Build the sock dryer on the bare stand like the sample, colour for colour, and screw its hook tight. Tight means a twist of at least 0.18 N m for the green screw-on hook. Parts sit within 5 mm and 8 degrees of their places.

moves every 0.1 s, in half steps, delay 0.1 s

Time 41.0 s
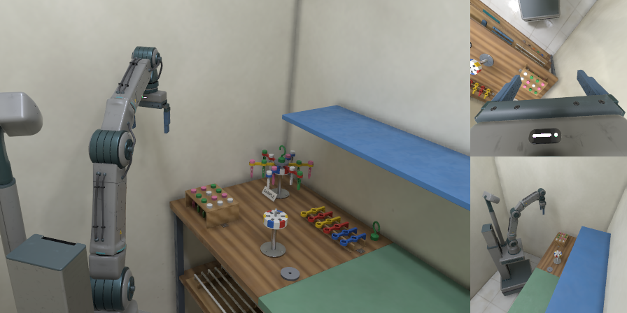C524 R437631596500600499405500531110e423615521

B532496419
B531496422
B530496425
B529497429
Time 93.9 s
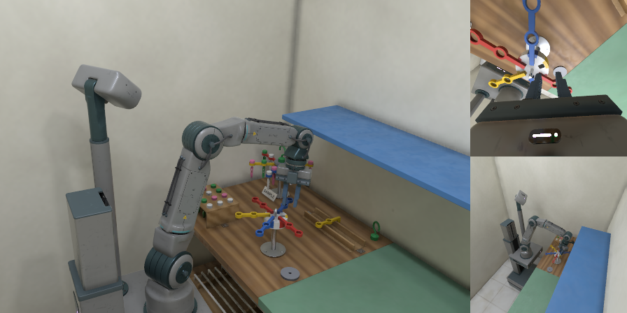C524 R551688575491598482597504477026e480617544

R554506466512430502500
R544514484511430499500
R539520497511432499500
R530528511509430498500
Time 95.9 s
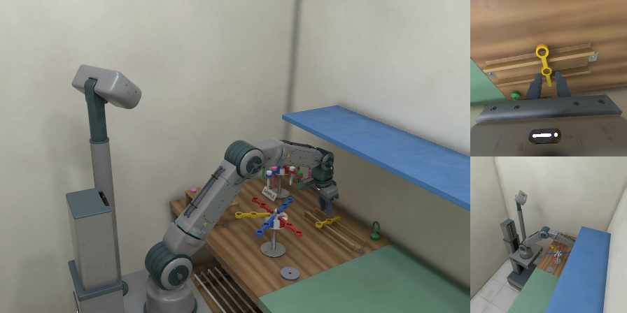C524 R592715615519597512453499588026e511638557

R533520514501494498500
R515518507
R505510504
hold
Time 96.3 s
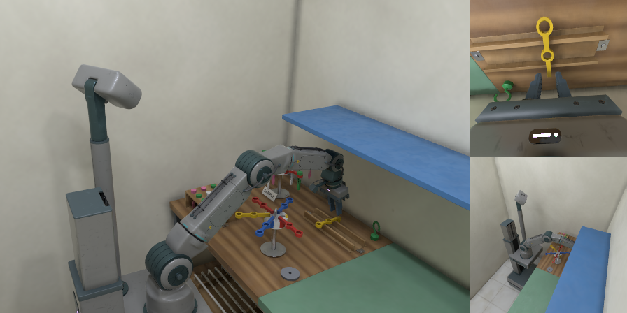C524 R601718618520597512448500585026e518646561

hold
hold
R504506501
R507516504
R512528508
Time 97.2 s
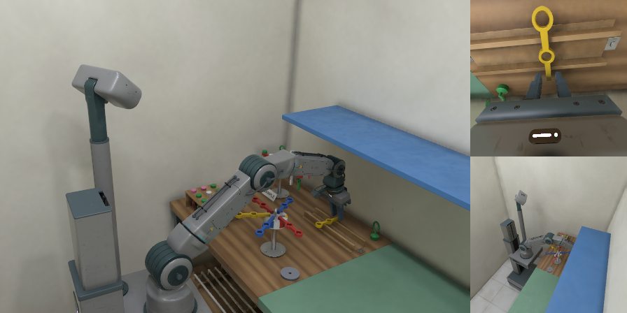C524 R603726620520597512448500585026e521651563

hold
R500500500
R500500500500500500474
hold
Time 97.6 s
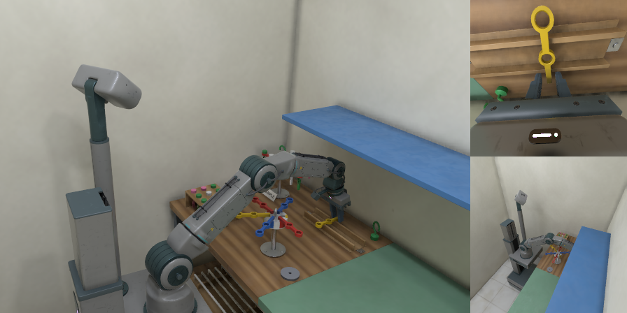C524 R603727620521597513448500585026e521651563

hold
hold
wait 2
R498488499
R498474499
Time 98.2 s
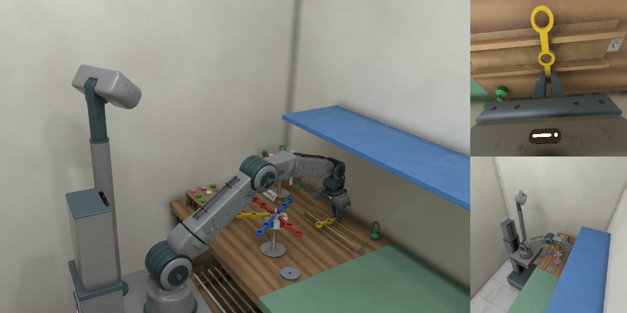C524 R603727620520597512448500585009e521651563

R494454498
R488448492
R472454475
R459472454499500502500
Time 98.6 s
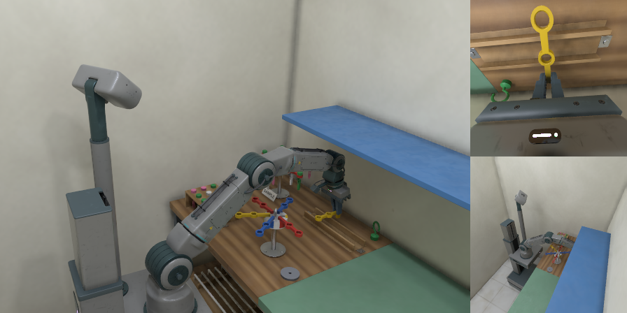C524 R602718619521597513448500585009e519648562

R457478427
R464478405
R471474395
R474474394
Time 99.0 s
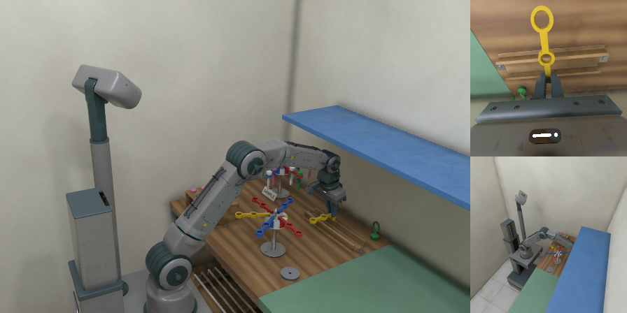C524 R594713603520597513448500585009e511635552

R471474395498494501500
R466472398496484501500
R460468411491464503500
R456468426486448504500
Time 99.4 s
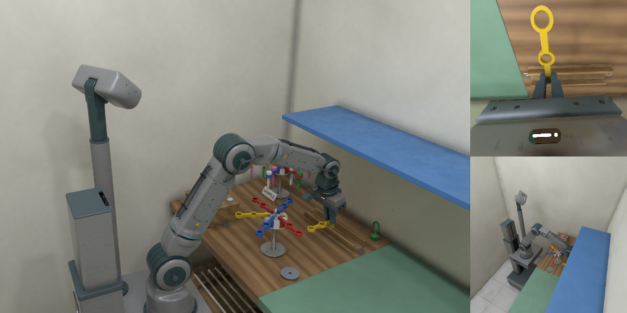C524 R587708583519597513442501581009e502625539

R453470448486436504500
R452474465486434504500
R456476478488432505500
R460478488488430507500
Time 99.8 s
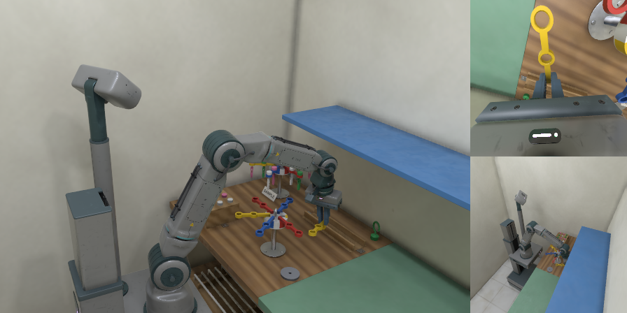C524 R578702573512599510412505548009e495620531

R462480493489430507500
R463480497492430506500
R462480501494430507500
R463482504496430507500
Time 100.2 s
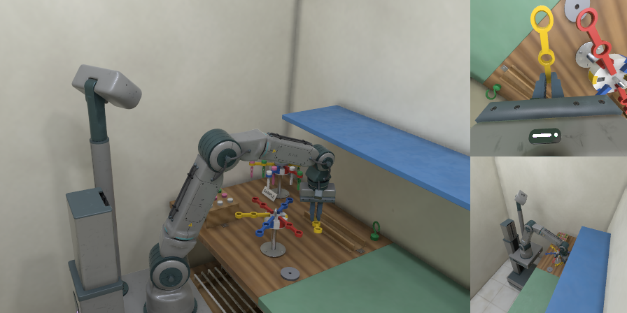C524 R570697572503600508400503500009e492618529

R465484506496432507500
R466482509498432508500
R464482510500430508500
R465482510502430509500
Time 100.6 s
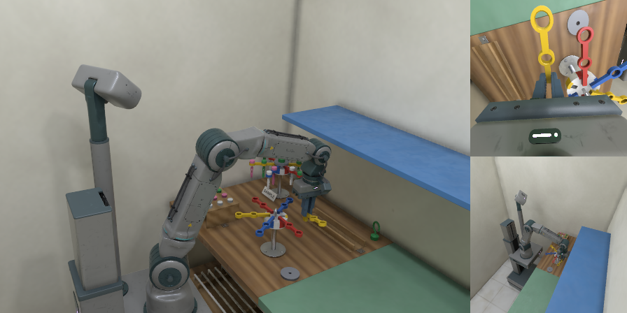C524 R563694573494600505412497453009e490618528

R465482510503430509500
R465482510503430509500
R466484509505432510500
R464482508507432511500
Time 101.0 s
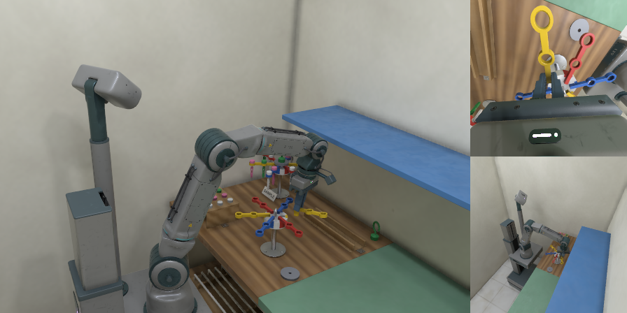C524 R555690575486599503445494417009e490617528

R465482510509432511500
R466484509509436511500
R472494508508448509500
R480504504507460506500
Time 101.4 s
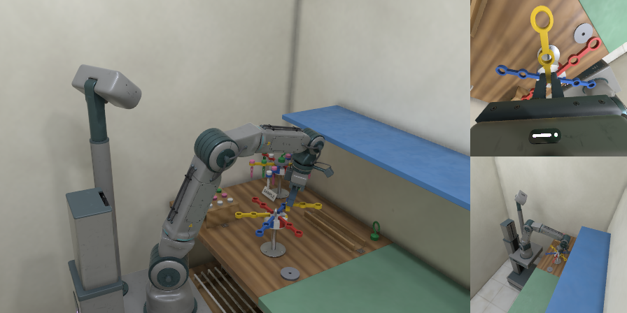C524 R549687577478598501488498401009e490617527

R489518503505476506500
R495524503
R499518502
hold
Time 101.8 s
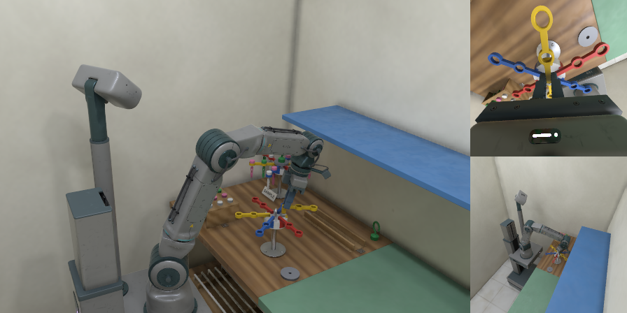C524 R546690578475597500502500400009e491618527

hold
hold
R500502500501498498500
hold
R498504499499500496500
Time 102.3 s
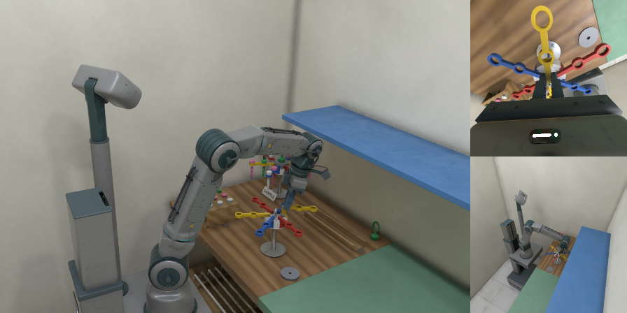C524 R546691578476597500503501400009e491618527

R498506499
R498506499499500496500
R500508500
R500510500501500498500
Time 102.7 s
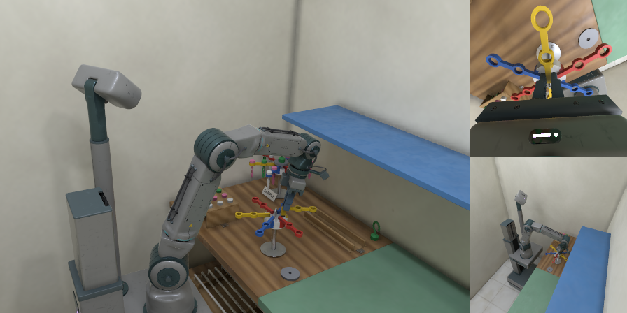C524 R546692578478598499503500400009e490617527

R500512500
R501512498
R500512500
R500512500
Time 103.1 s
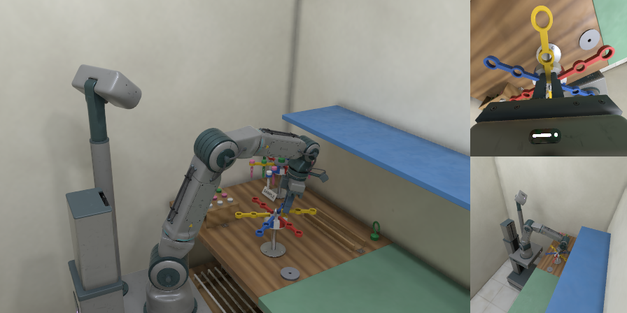C524 R546694578478598500502500400009e490617527

R500512500
R500510500
R500512500
R500512500
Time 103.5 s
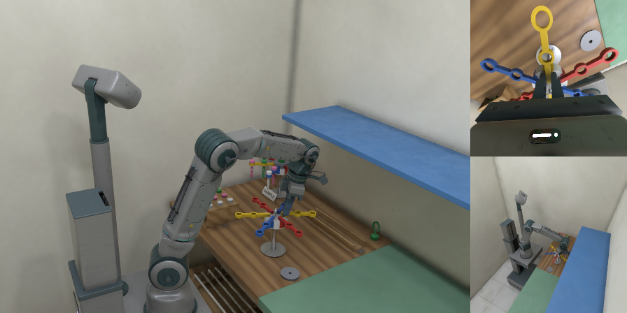C524 R546697578478598500502500400009e490617527

R500510500
R500506500
hold
hold
R500500500
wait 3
R500500500500500500514
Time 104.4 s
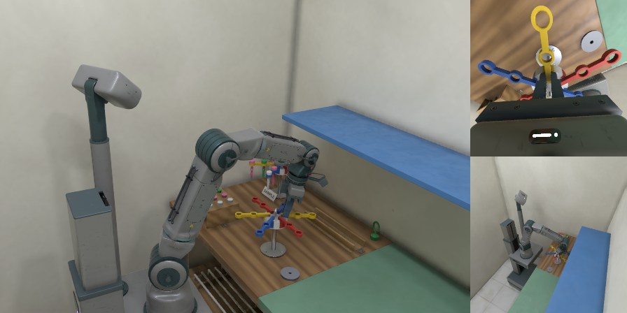C524 R546698578478598500502500400009e491617527

hold
hold
hold
R500496500
R500486500
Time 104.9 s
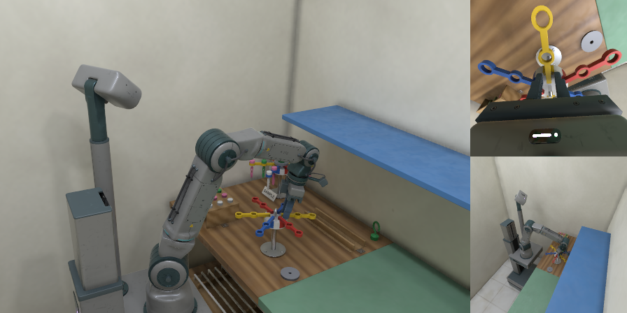C524 R546698578478598500502500400023e491617527

R499468496501504498500
R500442487501512496500
R500424473501526496540
R504416453502544492540
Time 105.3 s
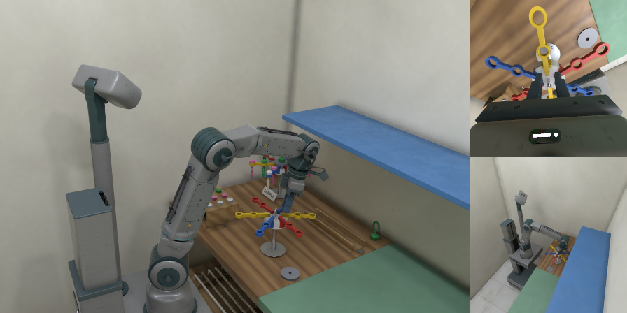C524 R546690576480598501497501400023e488616526

R505418437503560490540
R503420428505566491517
R504432424506566493500
R505446420507564496500
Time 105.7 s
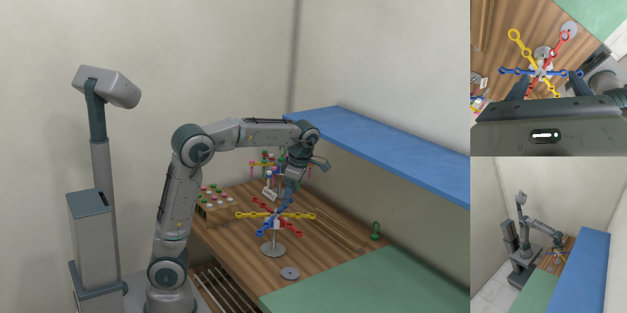C524 R547673564488599510457505410078e475613523

R503468420507562498500
R505500428509560498500
R505534443511558499500
R506562460513560500500
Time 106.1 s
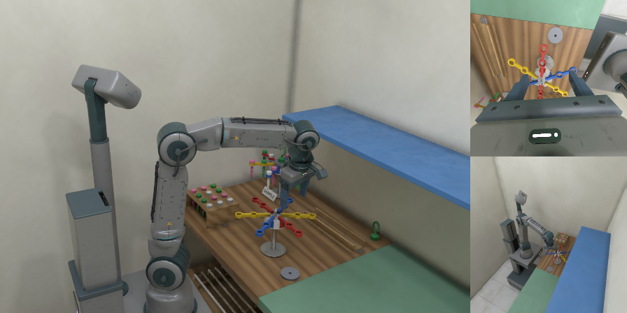C524 R548669549497598520423510437078e464611521

R505582476514564502500
R504598487517566505500
R504606495519564506500
R504608499519564506500
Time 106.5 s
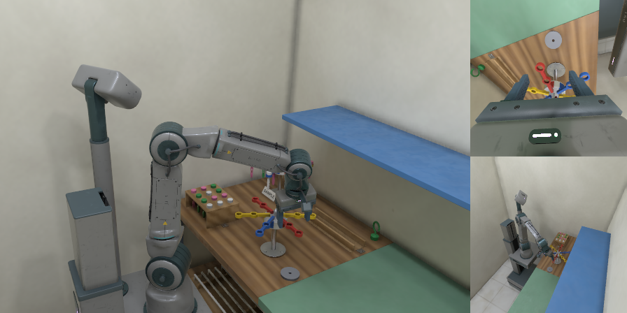C524 R549687544506595530403513478078e459611521

R506608502520562508500
R504608499522562509500
R504606499522556511500
R504598501518544510500
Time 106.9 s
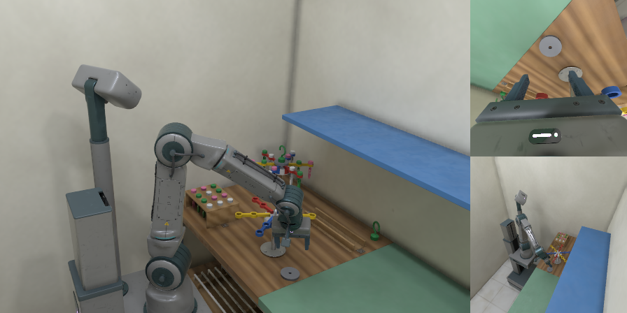C524 R549709544516591539403507524078e463611520

R503584503513530506500
R503560503508516502500
R501534504
R501514502
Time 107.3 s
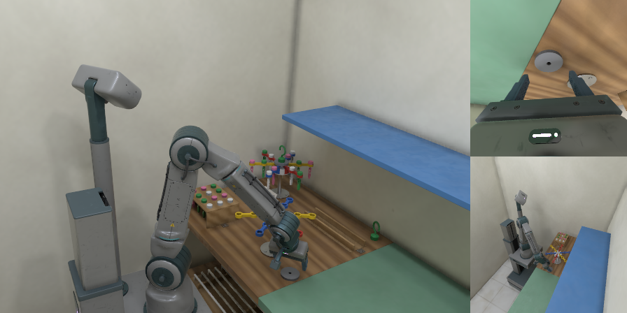C524 R550724544520588543409500542078e473612518

R499504502500500500500
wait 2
R500498500
hold
R500498500
R502498501
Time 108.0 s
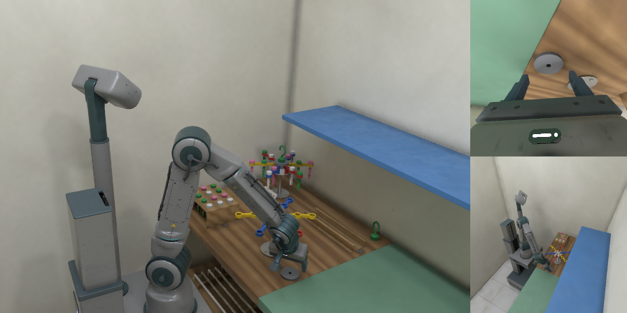C524 R550725545520588543409500542078e474613517

hold
hold
hold
R499506502
R501514504
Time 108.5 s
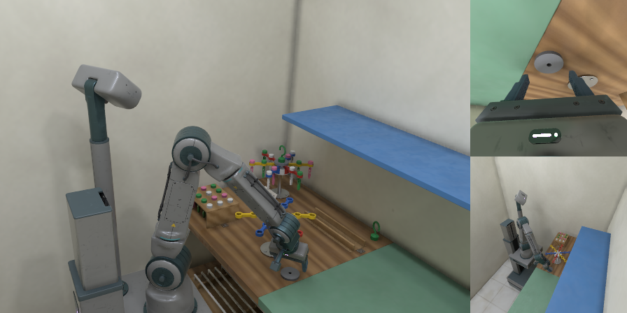C524 R550725545520588543409500542078e474613518

R501528504
R501534504
R501530502
R501520502
